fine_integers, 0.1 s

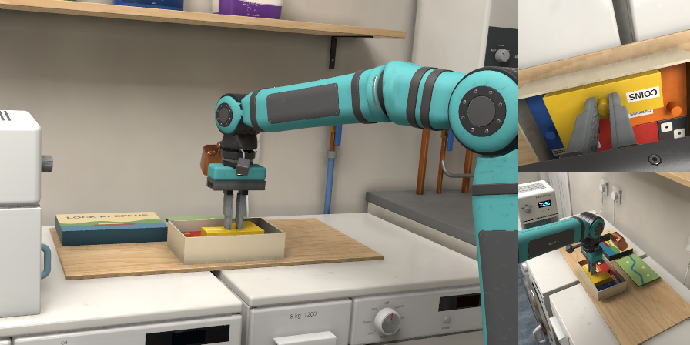R 721 62 84, 0 1 -100, 28 96 1, 13. Base. Camera -343 864 428, 77 -62 -17, -62 -78 6
72143,6193,8423,-4388,-31069,-208,1282,0,0,0

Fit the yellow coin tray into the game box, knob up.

72099,6216,6109,-4391,-31080,-200,846,3,-1,0
